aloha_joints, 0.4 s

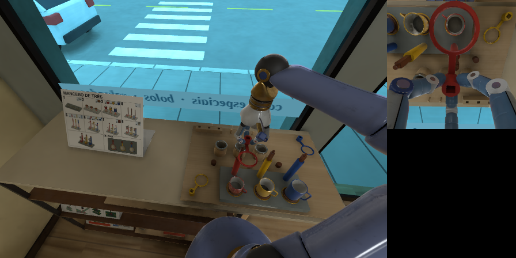R joints -113 -47 -69 106 -44 93 -12, 415 21 265, 1 -1 -100, 49 87 -1, 18, tips 0 -18 145, 14 8 145, -14 9 144. Torso joints 573. Base. Camera 20 161 699, 69 9 -71, 12 -99 0
[-1.976, -0.817, -1.210, 1.858, -0.762, 1.627, -0.201, 0.13, 0.000, -0.018, 0.145, 0.014, 0.008, 0.145, -0.014, 0.009, 0.144, 0.573, 0.000, 0.000, 0.000]

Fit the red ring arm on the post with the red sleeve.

[-1.984, -0.836, -1.216, 1.908, -0.767, 1.597, -0.219, 0.02, 0.000, 0.004, 0.133, -0.012, -0.007, 0.125, 0.012, -0.007, 0.125, 0.573, 0.000, 0.000, 0.000]
